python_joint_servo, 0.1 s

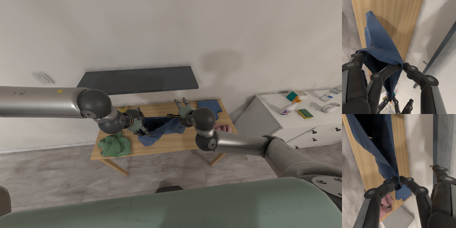R joints 37 36 -72 140 66 -100 15, 481 -93 402, 64 17 -74, 76 -7 64, 0, tips 0 -10 146, 23 78 145, 0 6 148, -23 87 142. L joints 96 42 -100 139 -73 -38 5, 479 103 402, 58 -21 -79, 81 10 57, 0, tips 0 16 145, 23 -77 146, 0 0 145, -23 -87 142. Torso joints 939. Base. Head -6 52. Camera 128 -8 879, 61 -6 -79, -10 -99 0
right.servo_j([0.639, 0.636, -1.249, 2.446, 1.146, -1.745, 0.262])
right.gripper.move(0.000)
right.move_thumb(0.000, -0.010, 0.146)
right.move_index(0.023, 0.078, 0.145)
right.move_middle(0.000, 0.006, 0.148)
right.move_ring(-0.023, 0.087, 0.142)
left.servo_j([1.683, 0.730, -1.745, 2.434, -1.271, -0.666, 0.095])
left.gripper.move(0.000)
left.move_thumb(0.000, 0.016, 0.145)
left.move_index(0.023, -0.077, 0.146)
left.move_middle(0.000, 0.000, 0.145)
left.move_ring(-0.023, -0.087, 0.142)
torso.move(0.939)
base.move(0.000, 0.000, 0.000)
head.move(-0.105, 0.908)

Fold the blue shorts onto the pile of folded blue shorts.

right.servo_j([0.642, 0.641, -1.253, 2.452, 1.140, -1.745, 0.272])
right.move_thumb(0.000, 0.018, 0.129)
right.move_index(0.023, 0.079, 0.145)
right.move_middle(0.000, -0.036, 0.118)
right.move_ring(-0.023, 0.089, 0.140)
left.servo_j([1.685, 0.730, -1.745, 2.440, -1.276, -0.666, 0.102])
left.move_thumb(0.000, -0.009, 0.132)
left.move_index(0.023, -0.078, 0.145)
left.move_middle(0.000, 0.031, 0.121)
left.move_ring(-0.023, -0.089, 0.140)
head.move(-0.103, 0.906)
